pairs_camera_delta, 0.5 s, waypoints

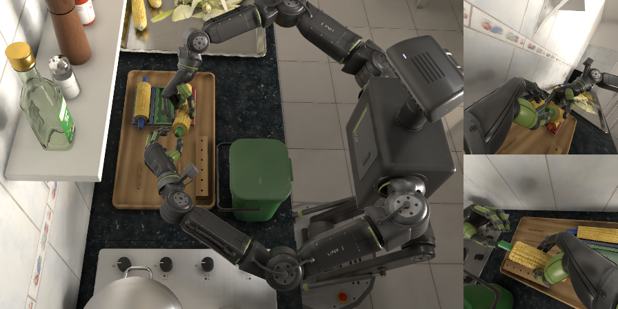R -141 -107 1306, 31 93 18, -93 27 24, 39, tips 12 23 124, 23 77 125, 6 78 125, -10 43 56, -22 42 51. L -162 -47 1210, 26 -55 80, 83 55 10, 28, tips 15 -25 124, 24 -68 125, 6 -68 125, -10 -40 66, -21 -39 60. Base. Camera 1227, 7 -51 -86

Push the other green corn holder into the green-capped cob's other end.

R: position x=-29 y=-33 z=+51 rotation rx=+11.7 ry=-10.3 rz=+5.1 grip=-15 thumb thumb_x=+6 thumb_y=+31 thumb_z=-11 index index_x=-1 index_y=-16 index_z=-3 middle middle_x=+0 middle_y=-16 middle_z=-5 ring ring_x=+0 ring_y=-1 ring_z=+0 little little_x=+0 little_y=+0 little_z=+0 | L: position x=+12 y=+36 z=-33 rotation rx=-4.3 ry=-1.8 rz=-8.2 grip=+34 thumb thumb_x=+0 thumb_y=+17 thumb_z=+0 index index_x=+0 index_y=-16 index_z=+1 middle middle_x=+0 middle_y=-17 middle_z=+1 ring ring_x=+0 ring_y=+0 ring_z=-1 little little_x=+0 little_y=+0 little_z=+0 | base forward=+0 left=+0 turn_left=+0.0
